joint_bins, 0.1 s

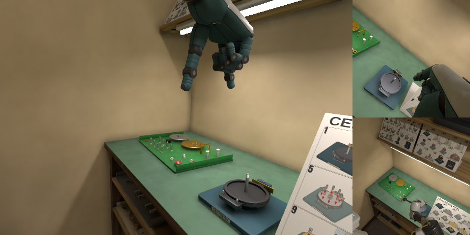R joints -27 126 129 41 -37 106, 470 -318 320, 4 5 -100, 96 -26 3, 72, tips 15 -12 123, 15 106 124, 6 43 74, -10 40 67, -22 39 60. Torso joints 427. Base. Camera 146 -472 323, 80 57 -19, 58 -81 4

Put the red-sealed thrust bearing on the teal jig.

127 129 128 128 129 129 190 128 128 128 128 128 128 128 128 128 128 128 128 128 128 128 128 128 128 128
